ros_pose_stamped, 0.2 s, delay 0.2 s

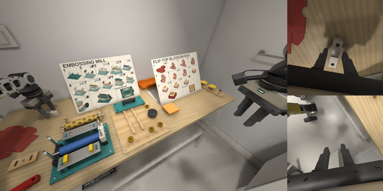R 332 -329 192, 0 0 -100, 100 -1 0, 31. L 515 549 27, 0 0 -100, 100 -8 0, 38. Base. Head 0 37. Camera 127 0 440, 80 0 -61, 0 -100 0
right_pose: {position: {x: 0.3321, y: -0.3295, z: 0.1918}, orientation: {x: 0.709, y: 0.705, z: 0.002, w: 0.001}}
right_gripper: {position: 0.0306}
left_pose: {position: {x: 0.5148, y: 0.5486, z: 0.0267}, orientation: {x: 0.736, y: 0.677, z: 0.001, w: 0.001}}
left_gripper: {position: 0.0382}
base: {forward: 0.0000, left: 0.0000, turn_left: 0.000}
head: {pan: -0.001, tilt: 0.650}

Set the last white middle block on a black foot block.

right_pose: {position: {x: 0.3320, y: -0.3295, z: 0.1918}, orientation: {x: 0.709, y: 0.705, z: 0.002, w: 0.001}}
left_pose: {position: {x: 0.5148, y: 0.5495, z: 0.0259}, orientation: {x: 0.736, y: 0.677, z: 0.002, w: 0.002}}
left_gripper: {position: 0.0002}
head: {pan: -0.004, tilt: 0.651}
